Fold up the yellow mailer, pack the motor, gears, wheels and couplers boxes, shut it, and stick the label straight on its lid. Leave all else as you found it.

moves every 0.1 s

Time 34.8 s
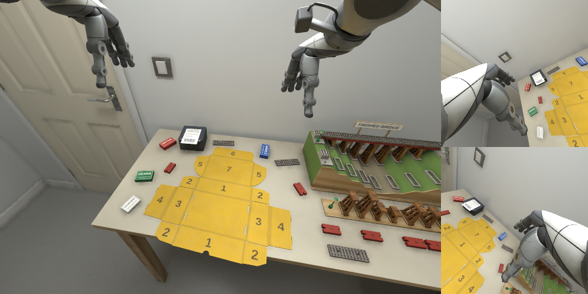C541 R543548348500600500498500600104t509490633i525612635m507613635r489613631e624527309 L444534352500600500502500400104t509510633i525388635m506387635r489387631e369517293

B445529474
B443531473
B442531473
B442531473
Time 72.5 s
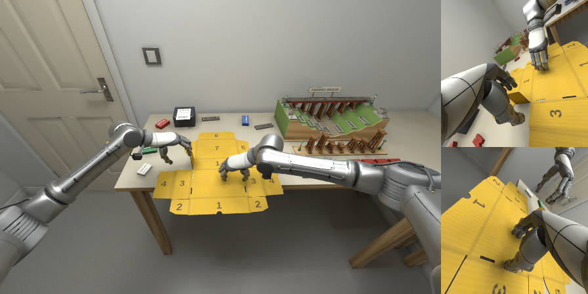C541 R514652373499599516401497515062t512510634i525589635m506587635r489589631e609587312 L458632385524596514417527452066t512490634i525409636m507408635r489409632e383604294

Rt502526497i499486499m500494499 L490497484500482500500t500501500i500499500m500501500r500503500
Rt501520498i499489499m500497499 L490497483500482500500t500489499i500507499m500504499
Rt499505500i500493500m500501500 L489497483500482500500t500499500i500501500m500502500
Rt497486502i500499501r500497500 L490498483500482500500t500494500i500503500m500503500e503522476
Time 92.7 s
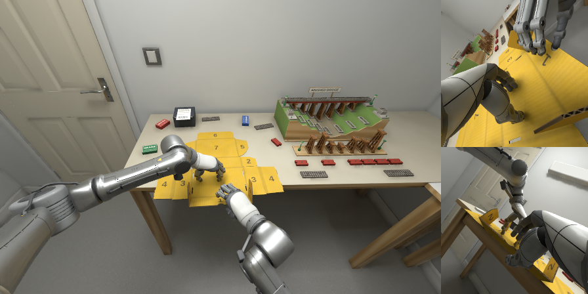C541 R503646342464574557460433563046t514520634i525582635m506582635r489582631e573649226 L489652373500599516401503484058t512487634i525412635m506412636r489411631e397600307

hold
Li502505500
hold
R501499501500499500500t500501500i500499500m500499500r500499500 Li501504501
R503492510500497500500t500504500
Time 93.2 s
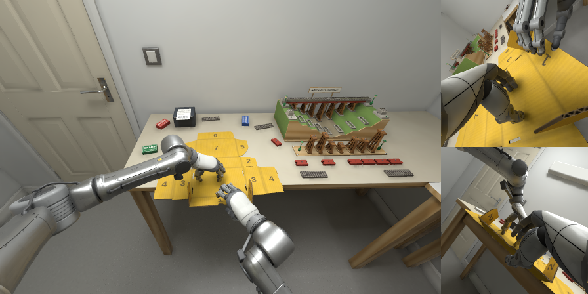C541 R503646342464574556460433563046t514520634i525582635m506582635r489582631e574648226 L489652373500599516401503484058t513486634i526413635m506412636r489411631e397600308

R506485518499495499500t501510499i500496500m500498500r500496500
R505484518498496499500t500503500i500498500m500498500r500497500 Lt500498500
R502487513498499499500t500504499m500499500r500496500 Li501503500
R500489513497500498500t501514497i499493499m500496499r500497500
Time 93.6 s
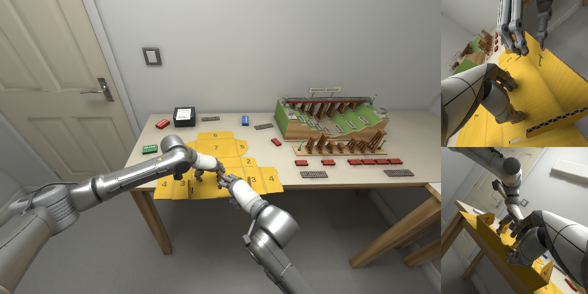C541 R504641349462576553456435562039t514524634i525579635m506580635r489579631e581647239 L488652373500599516401503485058t512487634i526413635m506412636r489411631e397600307

R500491515496500497500t502523494i499489498m500495499
R500493517496500497500t503532489i499484496m500492498 Li500502501
R500495516497500497500t503530488i499486496m500493498
R500497510t500516493i500494498m500496499 Lt500498500
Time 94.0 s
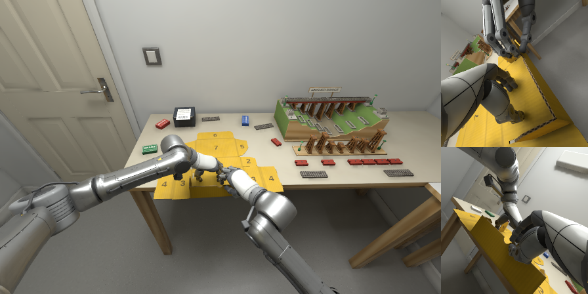C541 R505638355466581548453441566008t518543629i523563632m506572633r489576631e583646251 L488652374500599516401503485058t513486634i524413635m506412636r489411631e397600308

Rt497483505i501510504m500502502r500498500
Rt496480506i502514505 Lt500499500i503501500
Rt496477506i501511504 Li503500500
R500500501500500500500t497485503i501503501
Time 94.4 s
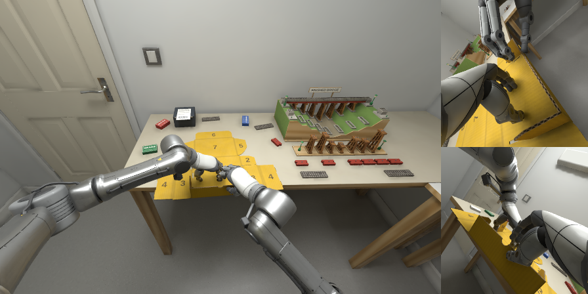C541 R505638356466581548453441566033t514525635i525574636m506574635r489575631e583645252 L488652374500599517401503485058t513486634i524412635m506412636r489411631e397600307

hold
Rt500499499 Lt500501501i504501501
Rt501503499
Rt501505499 Li504500501
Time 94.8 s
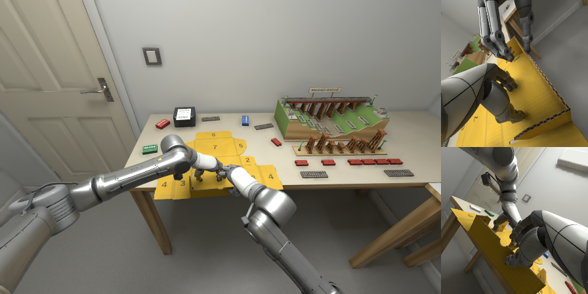C541 R505638356466581548453441566041t513517635i525574636m506574635r489575631e583645252 L489652373500599517401503485058t513486634i525412636m506412636r489411631e397600307

Rt501507499 Lt500501500
Rt502509499
R500500501t502511498 L499511496499501501500t500502500i502500500
R500500502500499500500t502511498
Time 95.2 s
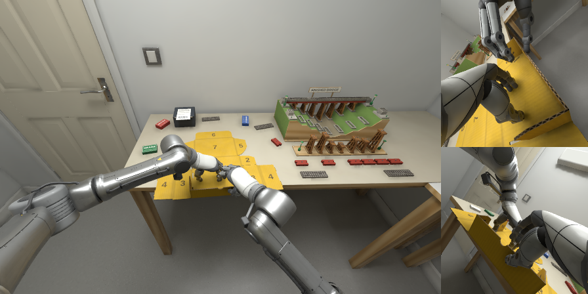C541 R505638356466581548453442566039t513519635i525574636m506574635r489575631e583645252 L489652373501599517401503485058t513486634i525412636m506412636r489411631e397600307

R500499503t502512498 L498511496t500501500i502499500
Rt502511499 Li501499500
R500499502501499500500t502511499 L498511495499501501500
R500500502t502510499
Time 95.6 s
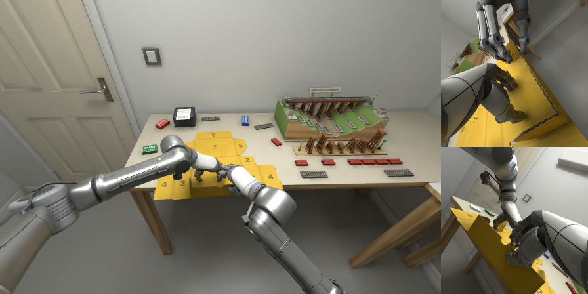C541 R505638357466581547452441566032t515526634i525574636m506574635r489574631e584645254 L488652373500599517401503487059t513486634i525412635m506412636r489411631e397600307

R500500503500499500500t502510499 Lt500502500
hold
R500500503 L498511496499501501500i501500501
R500500504501499500500
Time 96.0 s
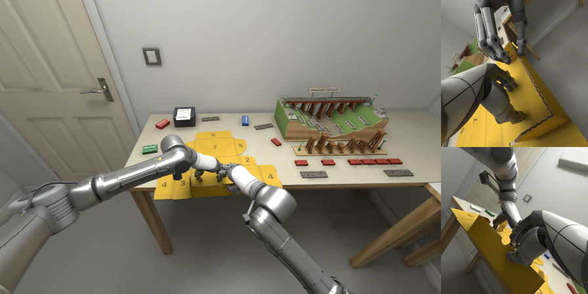C541 R505638358465581547452442565031t515527635i525574636m506574635r489574631e584644255 L489652373501599517401503487059t512487634i525411635m506412636r489411631e397600308

hold
Rt502510498
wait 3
Rt502511497
hold
Li503500500
R499500502
Rt502512498
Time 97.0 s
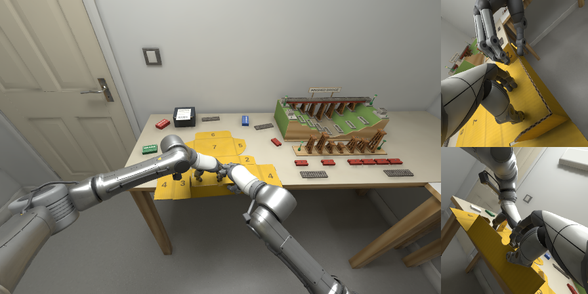C541 R505638359465581547451442565032t515526634i525574636m506574635r489574631e585644256 L489652373501599517401503488060t512487634i524411635m506412636r489411631e397600308

R500501496
R501504487502499501500 Li503501501
R502510478503499502500
R503517473t501504499
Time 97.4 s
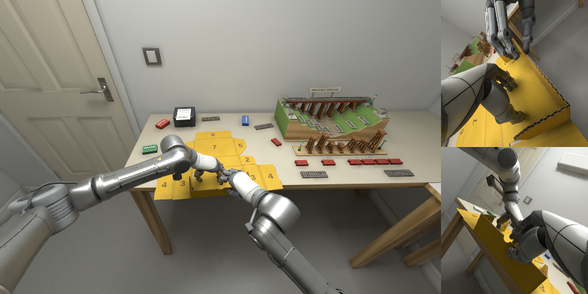C541 R506640352464580548452439563021t516537632i525574636m506574635r489574631e586645249 L489652373501599517401503488060t512487634i525411635m506412636r489411631e397600307

R507512475500498500500t500501500
R515498480497496498500t500497500
R523484485494494495500t499494501
R528475488493493494500t499492501
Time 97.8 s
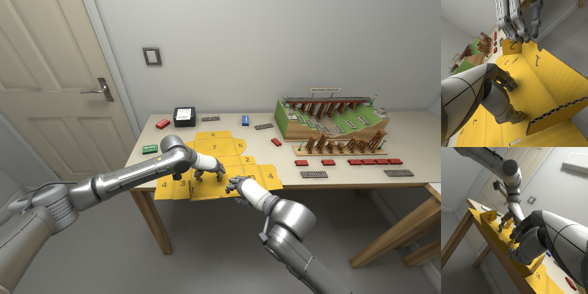C541 R513638344465584542445445563024t516533633i525574636m506574635r489574631e597641245 L489652373501599517401503488059t512487634i525411636m506412636r489411631e397600308

R531472496492492494500t499493501
R533475509493492493500
R535478519493493493500t500498501 Li503501500
R536480522493493493500
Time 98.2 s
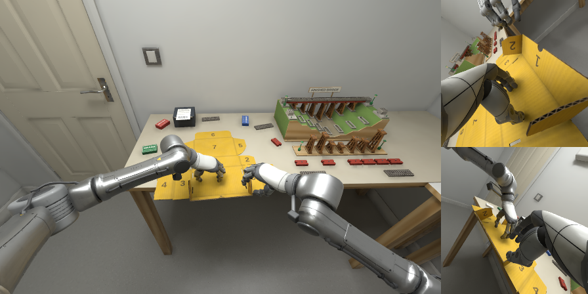C541 R528628347469591529433458561030t515528634i525574636m506574635r489574631e620623261 L489652373501599517401503488060t512487634i525412635m506412636r489411631e396600307

R534483524494492494500 Lt500501501
R530486527495491494500
R525493532495489494500 Lt500500501
R519501537496487495500e507456537
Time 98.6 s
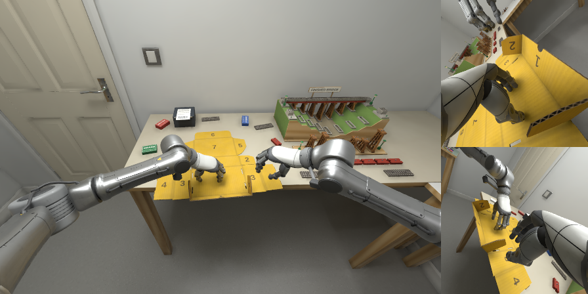C541 R541624360475595518421469553030t515528634i525574636m506574635r489574631e634597275 L488652373500599517401503488060t512488635i526412635m506412636r489411631e396600308

R516506540497485495500e495468538
R514507540497485495500e486478539
R510504531498488496500 Li501500501
hold
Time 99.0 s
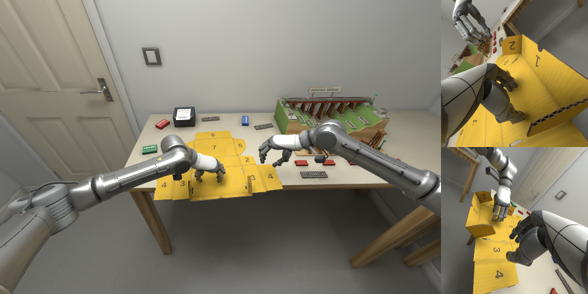C541 R547627374478597510411475538030t515528634i525574636m506574635r489574631e631587290 L489652372500599517401502488060t512488635i526412635m506412636r489411631e396600307

R499500501 Lt500500499
L497511496499500501500
Li501500500
Lt500499500i501500500
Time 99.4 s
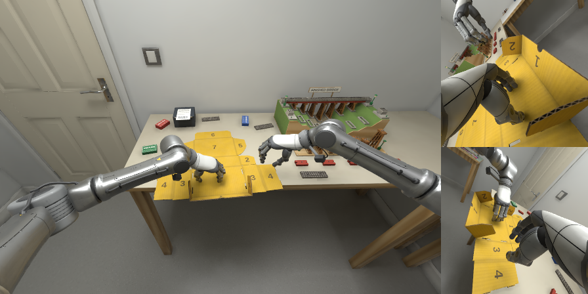C541 R547627374478597510410476537030t515528634i525574636m506574635r489574631e631587290 L489652372501599517401503488060t512488634i525411636m506412636r489411631e396600307

hold
R499499499
hold
R499499500
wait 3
Rt499496501i499505501m500496498r500499500 Li501501501
Rt497485502i497518502m499482485r499486492
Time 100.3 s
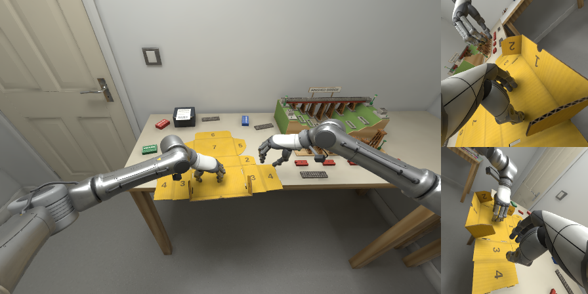C541 R547627374478597510410476537031t515527634i525575636m506573635r489574631e631587290 L488652372501599517401503488060t512487634i525411635m506412636r489411631e396600307

Rt495472501i496530501m499476467r499472474 Lt500498501
Rt495468498i495532497m500479455r500470451
Rt497476497i494521496m501490462r500482454 Lt500498500
Rt498487497i495509497m501498478r501497468
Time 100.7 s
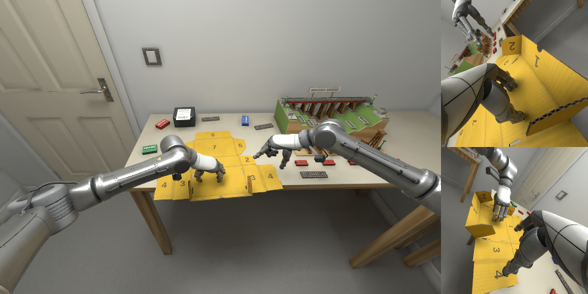C541 R547627374478597510410476537066t509495634i520608636m506547589r488542586e631587290 L488652372501599517401503488060t512487634i525411636m506412636r489411631e396600307

Rm501500491
Rr501501494 Li501501500
R499500501499499500500t500503501i499498501
R498504506499497499500t501507501i500494501
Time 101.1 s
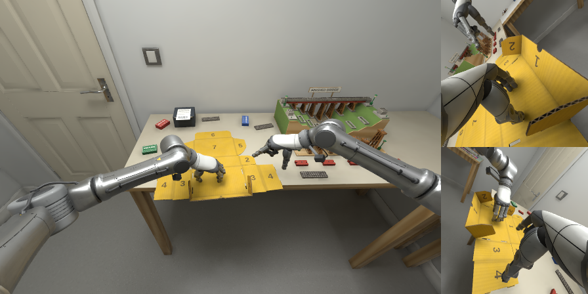C541 R547627374478597509410476537074t509490633i517612634m507547580r489543572e630587291 L488652372501599517401503488060t512487634i525411636m506412636r489411631e396600307

R496509512500495499500t502510501i500491501
R496511516500494499500t502511500i500490500
R495511516500493498500t502509500i500490500
R495510515500493498500t502509498i500490498
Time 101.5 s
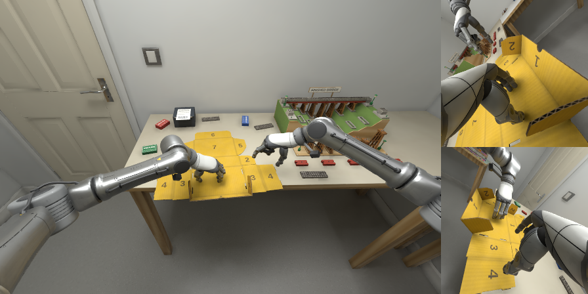C541 R546631380479597507407477530056t511502634i516601635m507547580r489543571e624588298 L488652372501599516401503488060t512487634i525411635m506412636r489411631e396600307

R496510515500494498500t502509495i500490495
R497511516500494498500t503510491i500490491
R496511516500494498500t503510490i500490490
R496511516500494498500t501508496i500497500 Lt500497501
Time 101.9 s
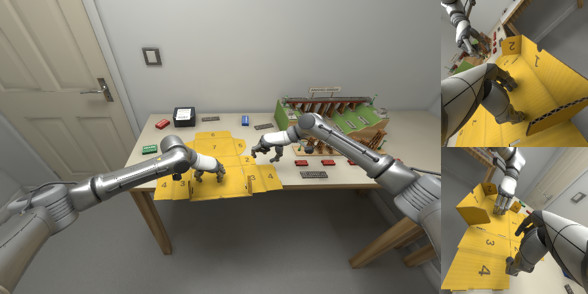C541 R544637388481598504404480519034t514516626i517585627m507547580r489543571e616590305 L488652372501599517401503488060t512487634i525411635m506412636r489411631e396600307

R497510516500493498500t500513498i501487498m500500497r500501498
R497510516500493497500t500499500i500499498m500499500r500501500
R496511515499494497500t500498497i500500495m500500501 Lt500498500
R496511515500494498500t500496498i500504498r500500501
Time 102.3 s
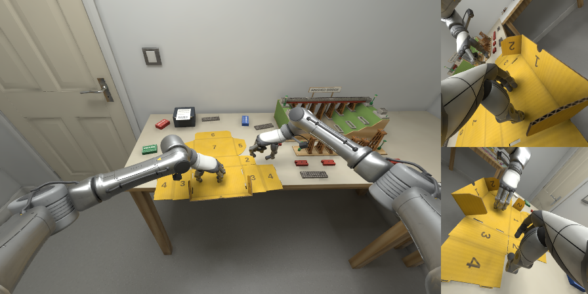C541 R543642395483599501402483510027t515520624i517580624m507547580r489544571e605589313 L488652372500599517401502488059t512487635i525411635m506412636r489411631e396600307

R497510516500494498500i500501499 Li501502501
R497510516500494498500
R496512514500494498500t500501500
R497518506500496498500 L498509498i501502500
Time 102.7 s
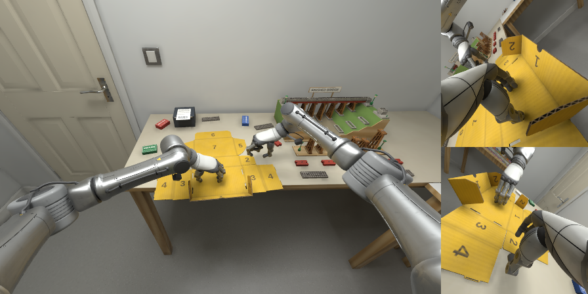C541 R542647402485599500401485500028t515520622i517581623m507547581r489544571e591587322 L489652372501599517401503488059t512487634i525411636m506412636r489411631e396600307

R499523499 L498507498t500498499
R501519497 L498504497
R501510496 L499502498i501503500
R501502494 L499502499500499501500t500501500
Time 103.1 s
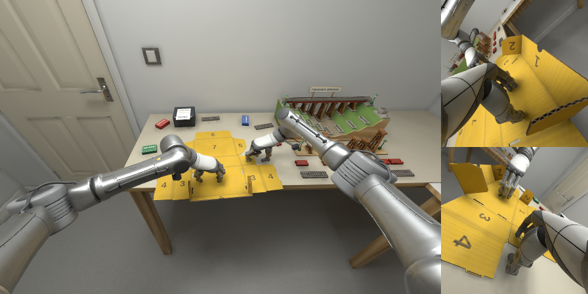C541 R542655401486599499401486499028t515520622i517581623m507547581r489544571e587589321 L488652371501599516401503488058t513485633i525411635m506412636r489411631e396600306

R501500490 L499501499500498501500
R502500489 L499501500500498501500i500503500
R502500489 L499501501500498501500t500501500
R503500488t500499500e512502494 L499501501500498501500i499503500
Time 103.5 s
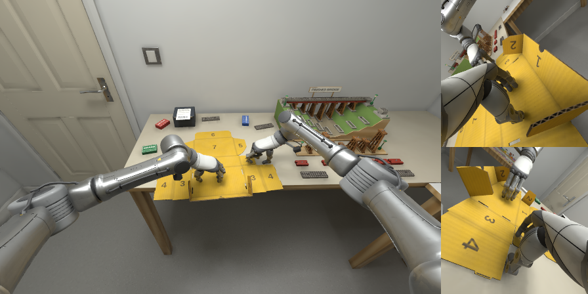C541 R543655398487599500401487499027t515521622i517581623m507547581r489544571e593591318 L488652372500599516401502485058t513486634i526412635m506412636r489411631e396600306

R502500487 L499501501500498501500
R503500486 L499501502500498501500i499501500
R503500488 L499501502500498500500i499500500
R500497497 L500503500500498500500i499498500
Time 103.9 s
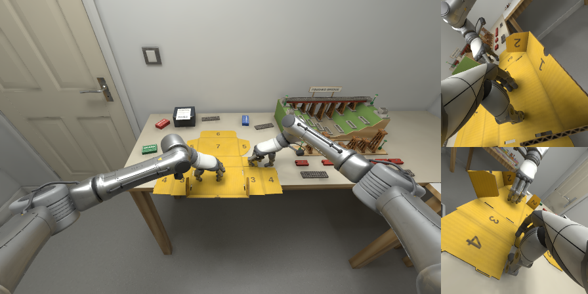C541 R544655393487599500401487499028t515520622i517581623m507547581r489544571e599592314 L488652373499599515401502483057t513487634i525415635m506412636r489411631e397600307

R496495506 L500505499
R492495509500500499500 L499507499i499496501
R490498507 L498508500
R490500506500500498500 Li500494501
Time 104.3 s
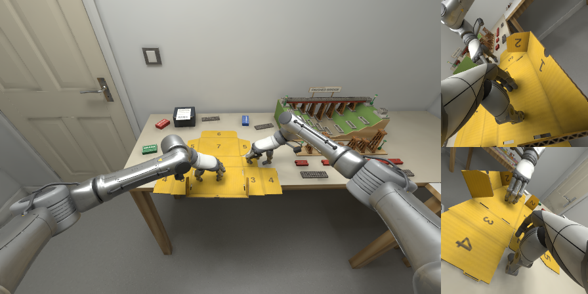C541 R541653396487599500401487499028t515520622i517581623m507547581r489544571e595591318 L489652373500599516402503482057t513486634i524415635m506412636r489411631e397601307

R491501506500500497500 Lt500501501
R494500504 Li500493501
Li500492501
Li500491501
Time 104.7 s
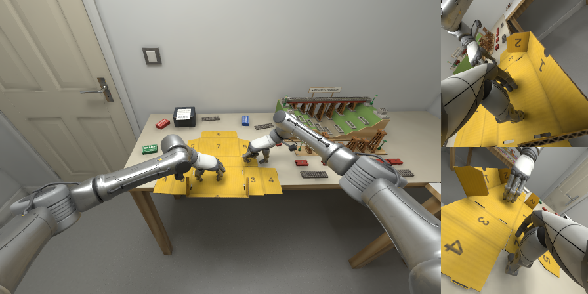C541 R539654398490599499401490499028t515520622i517581623m507547581r489544571e592590320 L489652374500599516402503482056t513486634i525415635m506412636r489411631e397601307

Li500491500
L499509500t500502500i500490500
Lt500503500i500489500
R501500500
Li500490500
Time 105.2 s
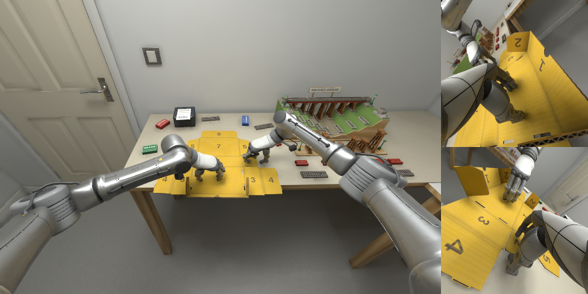C541 R539654398490599500401490499028t515520622i517581623m507547581r489544571e592590320 L489652374499599515402502482057t513486634i524413635m506412636r489411631e397601307

hold
Lt499504500i501490500
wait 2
R500501501500501500500 Lt499504500
R500503502500502500500 Li501492501
